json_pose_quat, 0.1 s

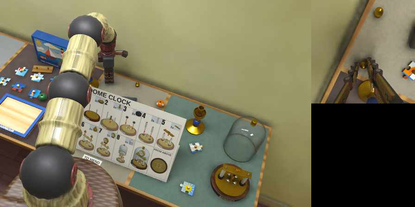R 799 58 24, 1 0 -100, -95 -30 -1, 24. Base. Camera -265 -241 1245, 61 3 -79, 15 -98 9
{"arm": {"position": [0.799, 0.058, 0.024], "rotation": [0.000, -0.807, 0.591, -0.004], "gripper": 0.024}, "base": [0.000, 0.000, 0.000]}

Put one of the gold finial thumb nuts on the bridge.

{"arm": {"gripper": 0.009}}
